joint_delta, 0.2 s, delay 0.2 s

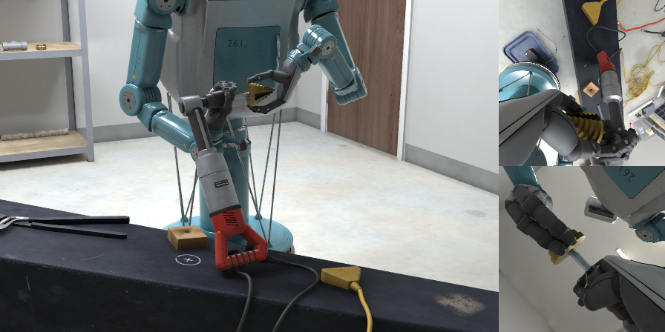R joints -1 10 -21 94 14 80 -29, 432 -176 813, 91 -7 41, -40 8 91, 0, tips 15 52 118, 22 54 124, 5 39 117. L joints 41 11 -42 121 62 -89 154, 386 -94 797, -12 -99 -10, 8 -11 99, 53, tips 17 -13 124, 20 -81 125, 4 -80 125. Torso joints 142. Camera 1962 -900 1101, -86 43 -27, 45 89 0

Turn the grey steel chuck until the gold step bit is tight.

R492500501514500482493500t508536472i497468480m500496498 L497502496514486497516485t503449482i500536490m501519495
